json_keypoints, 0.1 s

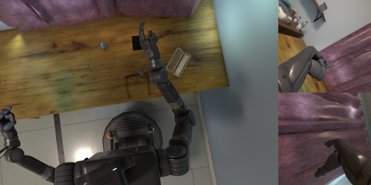R 612 -213 323, 91 -34 -23, 40 61 69, 96, tips 15 -12 123, 24 105 124, 6 106 125, -10 40 67, -21 39 60. L 340 486 343, 81 -57 14, -58 -81 4, 0, tips 21 -44 80, 18 -46 124, 6 -44 74, -10 -40 66, -22 -39 60. Base. Camera 227 -110 1313, 10 0 -100, -15 -99 -1
{"right": {"points": [503.0, -171.4, 351.2, 588.8, -247.7, 283.5, 635.6, -177.5, 363.1], "thumb": [15.1, -12.3, 123.0], "index": [24.0, 105.4, 124.4], "middle": [6.1, 106.3, 125.3], "ring": [-9.6, 40.3, 66.7], "little": [-21.0, 39.5, 59.6]}, "left": {"points": [243.5, 554.7, 326.3, 334.4, 477.7, 343.9, 346.0, 493.9, 343.1], "thumb": [20.9, -44.0, 80.2], "index": [17.7, -46.2, 124.0], "middle": [6.3, -43.8, 74.1], "ring": [-10.2, -40.0, 66.0], "little": [-22.0, -38.5, 60.1]}, "base": [0.0, 0.0, 0.000]}

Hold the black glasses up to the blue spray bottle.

{"right": {"points": [497.8, -157.0, 327.9, 560.8, -214.7, 225.5, 628.9, -165.3, 305.4], "thumb": [14.9, -12.0, 123.1], "index": [24.1, 105.4, 124.3], "middle": [5.9, 106.3, 125.3], "ring": [-9.9, 39.6, 66.5], "little": [-20.8, 39.5, 59.6]}, "left": {"points": [243.4, 554.6, 326.6, 334.3, 477.6, 344.0, 346.0, 493.8, 343.3], "thumb": [20.9, -44.1, 79.9], "index": [17.4, -47.5, 125.0], "middle": [5.7, -44.1, 74.4], "ring": [-10.2, -40.0, 65.8], "little": [-21.9, -38.5, 60.1]}, "base": [-0.2, -0.2, 0.000]}
